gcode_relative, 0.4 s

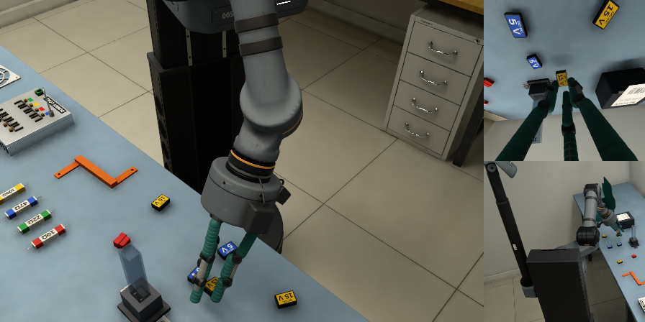R 625 -279 69, 19 -44 -88, 59 76 -26, 24. Base. Camera 1013 -406 705, -66 32 -68, 44 90 0

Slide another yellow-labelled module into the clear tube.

G91 G1 X-6.8 Y-7.6 Z44.8 A-15.0 B-6.1 C0.4 S0.0
